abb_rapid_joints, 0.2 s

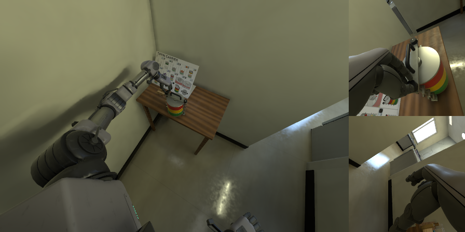R joints -29 12 132 159 53 -170, 363 -266 156, 26 -40 -88, 96 2 27, 96, tips 15 -12 123, 26 105 124, 5 106 125, -16 106 122, -40 102 103. L joints 21 52 67 79 -76 -58, 491 588 211, 0 0 -100, -79 62 0, 8, tips 15 -36 125, 22 -60 126, 5 -59 126, -11 -40 66, -27 -37 60. Torso joints 586. Base. Head 55 60. Camera 198 55 883, 28 41 -87, 82 -57 0
T_ROB_R: MoveAbsJ [-28.6,12.4,131.9,159.4,53.5,-170.1], vmax, fine, tool0;
T_ROB_R: g_MoveTo 96.0;
T_ROB_R: Set_thumb [15.0,-12.1,123.1];
T_ROB_R: Set_index [25.9,105.4,124.4];
T_ROB_R: Set_middle [5.0,106.3,125.3];
T_ROB_R: Set_ring [-16.1,106.2,121.7];
T_ROB_R: Set_little [-39.7,102.0,103.2];
T_ROB_L: MoveAbsJ [21.0,52.4,67.2,79.3,-75.8,-58.4], vmax, fine, tool0;
T_ROB_L: g_MoveTo 8.1;
T_ROB_L: Set_thumb [14.5,-36.3,124.6];
T_ROB_L: Set_index [21.6,-60.0,126.3];
T_ROB_L: Set_middle [5.0,-58.8,125.7];
T_ROB_L: Set_ring [-11.3,-40.2,66.3];
T_ROB_L: Set_little [-26.9,-37.2,60.0];
Set_torso [586.5];
Set_base [0.0,0.0,0.0];
Set_head [55.4,60.1];

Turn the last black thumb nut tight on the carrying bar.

T_ROB_R: MoveAbsJ [-28.5,12.5,131.8,159.5,53.6,-170.1], vmax, fine, tool0;
T_ROB_R: Set_thumb [15.0,-12.0,123.1];
T_ROB_L: MoveAbsJ [21.2,52.6,67.4,79.7,-76.4,-58.6], vmax, fine, tool0;
T_ROB_L: g_MoveTo 8.3;
T_ROB_L: Set_thumb [15.3,-36.0,124.4];
T_ROB_L: Set_index [21.6,-59.0,126.3];
T_ROB_L: Set_middle [5.0,-59.8,126.2];
T_ROB_L: Set_ring [-11.5,-40.2,65.7];
T_ROB_L: Set_little [-27.2,-37.1,60.0];
Set_base [0.0,0.1,0.0];
